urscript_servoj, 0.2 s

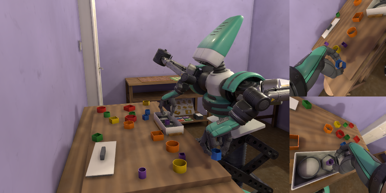R joints 136 21 -102 133 89 -101 143, 366 -38 918, 2 0 -100, 80 -60 2, 28, tips 15 25 124, 24 68 126, 6 68 125, -10 40 62, -21 40 57. L joints 85 133 -69 135 120 -51 -27, 331 406 921, 1 0 -100, -91 41 -1, 28, tips 15 -22 124, 23 -66 125, 6 -65 125, -10 -42 56, -22 -41 51. Torso joints 156. Base. Camera 681 980 1282, -18 -95 -24, -98 19 -3
servoj([2.3671, 0.3645, -1.7765, 2.3159, 1.5578, -1.7625, 2.5024]) # right
rq_move(180) # right
set_thumb([0.015, 0.025, 0.124]) # right
set_index([0.024, 0.068, 0.126]) # right
set_middle([0.006, 0.068, 0.125]) # right
set_ring([-0.010, 0.040, 0.062]) # right
set_little([-0.021, 0.040, 0.057]) # right
servoj([1.4860, 2.3279, -1.2025, 2.3534, 2.0883, -0.8969, -0.4677]) # left
rq_move(181) # left
set_thumb([0.015, -0.022, 0.124]) # left
set_index([0.023, -0.066, 0.125]) # left
set_middle([0.006, -0.065, 0.125]) # left
set_ring([-0.010, -0.042, 0.056]) # left
set_little([-0.022, -0.041, 0.051]) # left
set_torso([0.156])
set_base([0.000, 0.000, 0.0000])

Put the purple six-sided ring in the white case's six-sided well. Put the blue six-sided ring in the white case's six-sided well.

servoj([2.3666, 0.3634, -1.7765, 2.3147, 1.5574, -1.7624, 2.5028]) # right
set_ring([-0.010, 0.040, 0.063]) # right
set_little([-0.021, 0.039, 0.059]) # right
rq_move(220) # left
set_thumb([0.016, -0.033, 0.122]) # left
set_index([0.023, -0.061, 0.124]) # left
set_middle([0.006, -0.060, 0.123]) # left
set_ring([-0.011, -0.042, 0.056]) # left
set_base([0.000, 0.000, -0.0001])
